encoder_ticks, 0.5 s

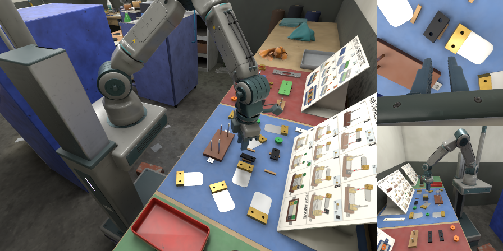R joints 48 45 -51 112 51 49 -71, 104 -472 103, 5 -1 -100, -84 -54 -4, 22. Torso joints 562. Base. Camera -372 -514 588, 67 35 -66, 42 -90 -5
2591,2558,1470,3317,2631,2606,1246,22,562,0,0,2048

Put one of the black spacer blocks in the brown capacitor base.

2564,2654,1506,3213,2477,2619,1097,72,563,0,0,2048
